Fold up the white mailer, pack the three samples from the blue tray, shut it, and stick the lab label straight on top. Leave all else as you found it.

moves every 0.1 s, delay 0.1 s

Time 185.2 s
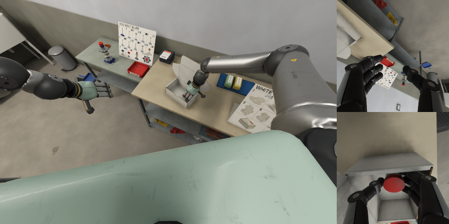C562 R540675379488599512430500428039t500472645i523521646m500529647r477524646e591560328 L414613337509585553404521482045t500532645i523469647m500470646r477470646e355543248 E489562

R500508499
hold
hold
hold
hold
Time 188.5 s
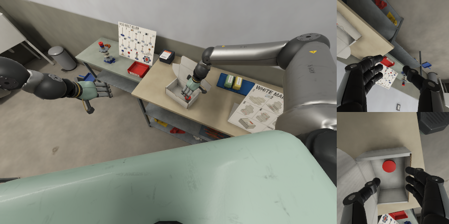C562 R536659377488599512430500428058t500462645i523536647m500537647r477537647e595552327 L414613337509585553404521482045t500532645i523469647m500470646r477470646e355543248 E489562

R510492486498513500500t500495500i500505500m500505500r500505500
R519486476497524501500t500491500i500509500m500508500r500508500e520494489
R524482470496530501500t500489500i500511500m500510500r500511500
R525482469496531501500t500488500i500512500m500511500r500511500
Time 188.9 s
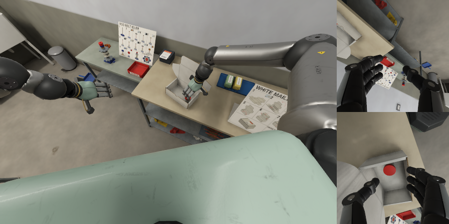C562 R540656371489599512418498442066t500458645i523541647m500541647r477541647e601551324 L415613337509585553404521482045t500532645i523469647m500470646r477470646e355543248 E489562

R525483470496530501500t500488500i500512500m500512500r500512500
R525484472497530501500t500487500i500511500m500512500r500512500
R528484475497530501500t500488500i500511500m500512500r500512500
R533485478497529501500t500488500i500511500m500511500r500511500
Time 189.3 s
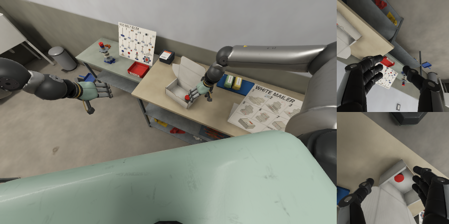C562 R552648358493599511401495491097t500443645i523557647m500557647r477557647e616549312 L414613337509585553404521482045t500532645i523469647m500470646r477470646e355543249 E489562

R538485483497529501500t500490500i500510500m500511499r500511499
R542486486497528500500t500488500i500507501m500511500r500508500
R547486490497528500500t500493501i500509500r500507500
R550486492497527501500m500504500r500505500
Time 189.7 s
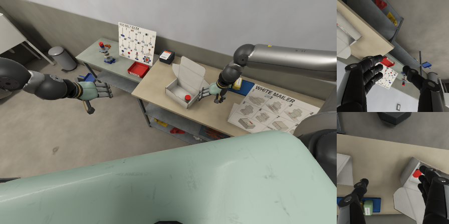C562 R567643351496599510404494528121t500431646i523568647m500570647r477569647e624548303 L414613337509585553404521482045t500532645i523469647m500470646r477470646e355543249 E489562

R552487494498527500500t500496499i500503499
R551487495498527500500
R551487494498527500500
R548487494499525499500
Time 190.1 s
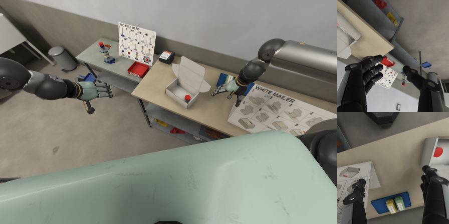C562 R589637348499600507424494565126t500426646i523573647m500574647r477574647e633547289 L414613337509585553404521482045t500532645i523469647m500470646r477470646e354543249 E489562

R529492496499515499500
hold
hold
hold
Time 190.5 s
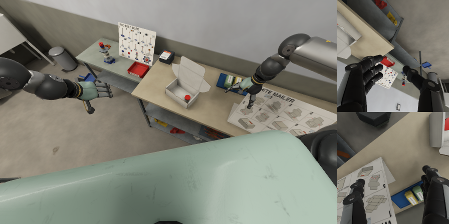C562 R602634347500600506442496581126t500424645i523574646m500574647r477574647e636547282 L414613337509585553404521482045t500532645i523469647m500470646r477470646e354543249 E489562

hold
hold
R500500498
R499500498
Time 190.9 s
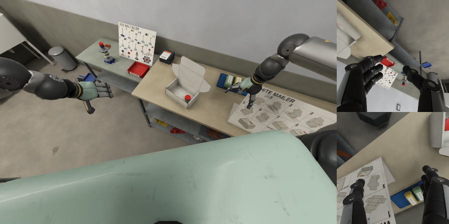C562 R602634347501600506442496581126t500424645i523574646m500574647r477574647e636547282 L414614337509585553404521482045t500532645i523469647m500470646r477470646e355543249 E489562

hold
hold
hold
hold
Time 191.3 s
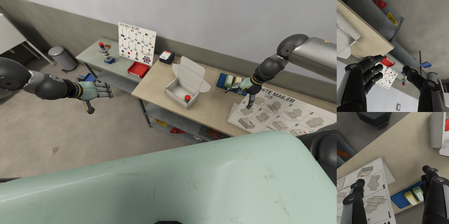C562 R602634347501600506442496581126t500424645i523574646m500574647r477574647e636547282 L414613337509585553404521482045t500532645i523469647m500470646r477470646e355543249 E489562

B502500500
B509500501
B519501503
B529502505
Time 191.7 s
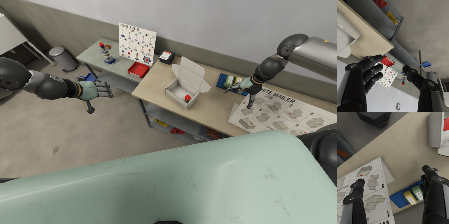C562 R602634348501600506442495581126t500424645i523574646m500574647r477574647e636547283 L414613338509584553404521482045t500532645i523469647m500470646r477470646e354543250 E489562

B537502506
B544502507
B549502507
B553502508
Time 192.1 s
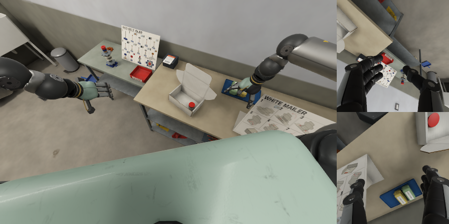C562 R602634347501600506441496581126t500424645i523574646m500574647r477574647e637547279 L414614337509585553404521482045t500532645i523469647m500470646r477470646e355543247 E489562

B554502508
B554503508
B551503508
B547502508
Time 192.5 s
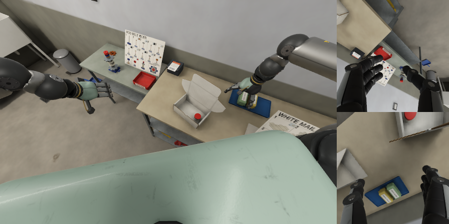C562 R602634347501600506442496581126t500424645i523574646m500574647r477574647e636547281 L414614337509585553404521482045t500532645i523469647m500470646r477470646e354543248 E489562

B541502507
B533502505
B524501503
B515500502
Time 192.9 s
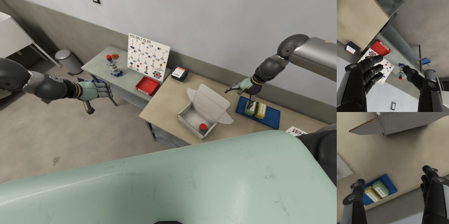C562 R602634346501600505441496581126t500424645i523574646m500574647r477574647e637547280 L415614336509585552404521482045t500532645i523469647m500470646r477470646e355543247 E489562

hold
hold
hold
hold
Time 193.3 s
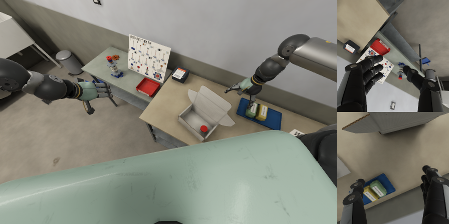C562 R602634346501600506442496581126t500424645i523574646m500574647r477574647e636547282 L414613337509584553404521482045t500532645i523469647m500470646r477470646e354543249 E489562

hold
R502502502500501500500
R518508501499509500500
R536515500499517500500
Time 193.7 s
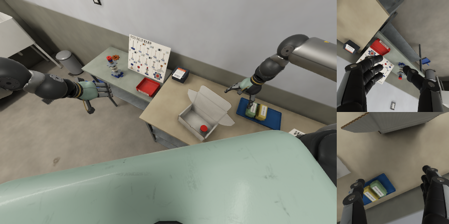C562 R603635347501600506443496582126t500424645i523574646m500574647r477574647e636547282 L414614337509585553404521482045t500532645i523469647m500470646r477470646e355543249 E489562

R545519499499520499500
R545518500499520499500
R544517502500521499500
R545516503499522499500
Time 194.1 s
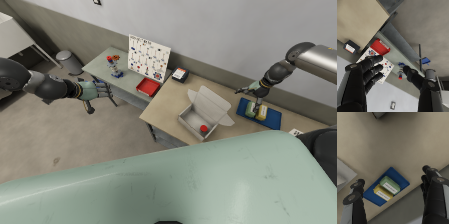C562 R625644348503600503475498597126t500424645i523574646m500574647r477574647e637549279 L414613337509585553404521482045t500532645i523469647m500470646r477470646e354543249 E489562

R544515503499522498500 L499500499
R543514503499521498500
R544514502499521498500
R545515502500521497500
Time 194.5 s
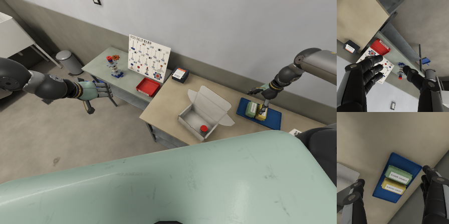C562 R645651349506600499507501600126t500424645i523574646m500574647r477574647e635551283 L414613337509585553404521482045t500532645i523469647m500470646r477470646e354543249 E489562

R545516502500522497500
R544515502499521497500e486507527
R544515502499520496500
R540514503500519496500
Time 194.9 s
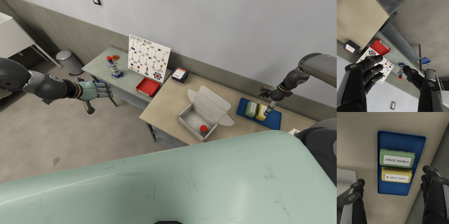C562 R662658350508600495535501594126t500424645i523574646m500574647r477574647e631553291 L414613337509585553404521482045t500532645i523469647m500470646r477470646e354543249 E489562

R526510500500513498500
R510502499
hold
hold
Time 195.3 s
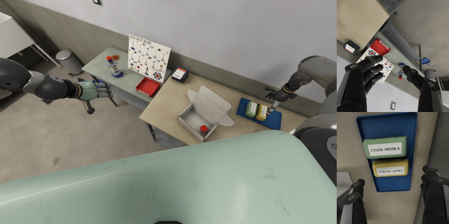C562 R672661350510599494549501587126t500424645i523574646m500574647r477574647e625559300 L414614337509585553404521482045t500532645i523469647m500470646r477470646e354543248 E489562

hold
hold
hold
hold
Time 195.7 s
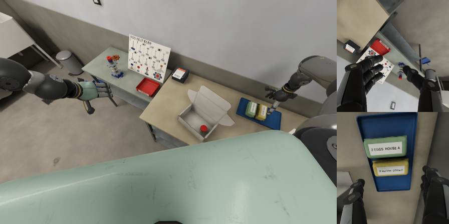C562 R672661351510599494549500587126t500424645i523574646m500574647r477574647e625558300 L414613337509585553404521482045t500532645i523469647m500470646r477470646e354543249 E489562

R501514495500501499500
R503529491
R502533492
R500531496e485523512
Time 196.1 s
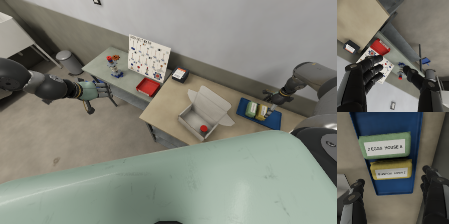C562 R673669349511599493549500587126t500424645i523574646m500574647r477574647e624562301 L414613337509585553404521482045t500532645i523469647m500470646r477470646e354543249 E489562

R499526498e484522512
R499519499e486519509
R499509498
hold
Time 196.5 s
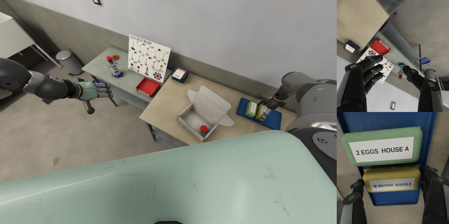C562 R673680348511599493549500587126t500424645i523574646m500574647r477574647e617572305 L414614337509585553404521482045t500532645i523469647m500470646r477470646e354543248 E489562

hold
R499499499
R499499499t500502500i500498500m500499500r500498500
Rt500501500i500494500m500495500r500495500
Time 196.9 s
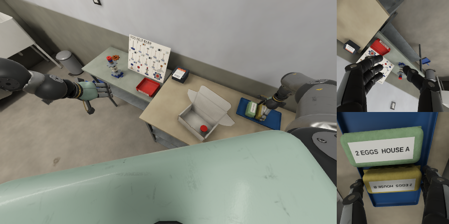C562 R673680348511599494549500587126t500425645i523572647m500573647r477572647e617572305 L414614337509585553404521482045t500532645i523469647m500470646r477470646e354543249 E489562

Ri500491500m500492500r500492500
Ri500490500m500490499r500491499
Ri500501500m500490499r500490499
Rt500505502i500500501m500503500r500502500
Rt500511504i500497501m500503501r500503501
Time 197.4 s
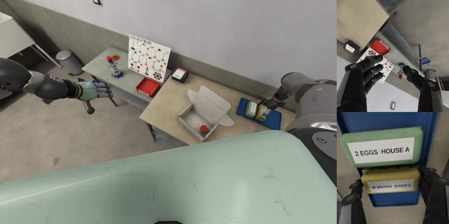C562 R673680348511599494549500587124t500423644i523566646m500564646r477564646e618572305 L414614337509585553404521482045t500532645i523469647m500470646r477470646e354543248 E489562

Rt500515505i500494502m500500502r500500502
R499495499t500512504i500493502m500496502r500496502
R499479499i500491502m500494502r500493502
R498462499t500507502i500490502r500492502
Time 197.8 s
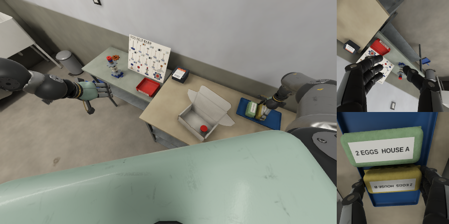C562 R673679349511599494549500587121t500429646i523568647m500568647r477568647e618571305 L414614337509585553404521482045t500532645i523469647m500470646r477470646e354543249 E489562

R491455501500498500500m500494501
R480456503500494500500i500492502r500494501
R468461506500490501500
R459466508499487502500
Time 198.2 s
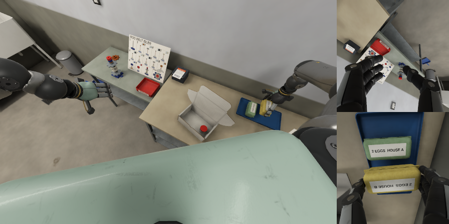C562 R669663349511599494546500589119t500429646i523566647m500565648r477566647e627557296 L414613337509585553404521482045t500532645i523469647m500470646r477470646e354543248 E489562

R454469510499486501500
R454469510500485501500
R453468510500485502500
R454469508499485502500
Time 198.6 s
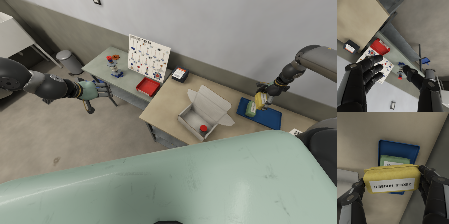C562 R648648355510599497523501597119t500429646i523565647m500565648r477565647e632550289 L414614337509585553404521482045t500532645i523469647m500470646r477470646e354543248 E489562

R453468509499485501500
R454469508499486501500e495490509
R455470506499486501500e494484510
R457470503500486501500e493476509
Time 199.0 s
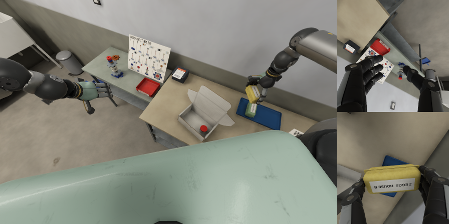C562 R630636359509600498503502600119t500429646i523565647m500565648r477565647e631547291 L414614337509585553404521482045t500532645i523469647m500470646r477470646e354543249 E489562

R457469499500486501500e494473507
R457468495500485501500e492472508
R455467492499484501500e491471508
R456467490499485501500e491471506
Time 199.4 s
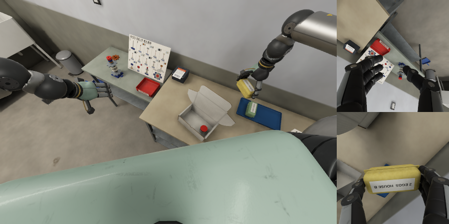C562 R611623359508600500481502598119t500429646i523565647m500565648r477565647e629536294 L414613337509585553404521482045t500532645i523469647m500470646r477470646e354543248 E489562

R456467489500485502500e490472505
R456468489500484502500e488472506
R455469487500484501500e486473508
R455471486500485500500e485476509
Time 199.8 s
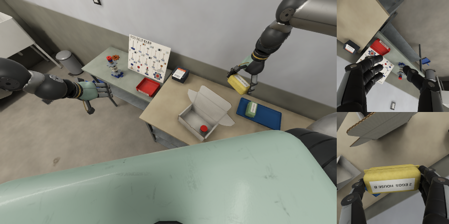C562 R591610356506600502458501591119t500429646i523565647m500565648r477565647e626524295 L414614337509585553404521482045t500532645i523469647m500470646r477470646e355543249 E489562

R454475484500487501500e485480509
R454481480500489501500e485482509
R454488476500491500500e484484511
R454495472501493500500e482485513
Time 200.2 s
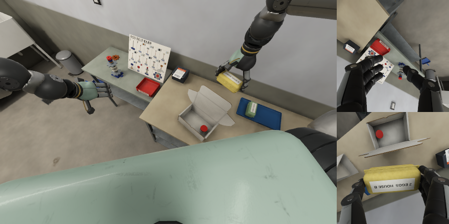C562 R569599348506600504439501579119t500429646i523565647m500565648r477566647e618513300 L414613337509585553404521482045t500532645i523469647m500470646r477470646e355543249 E489562

R458503472501495500500e482488514
R462511472501496500500e479492517
R468521476500497500500e479498520
R475530481500498500500e480504522
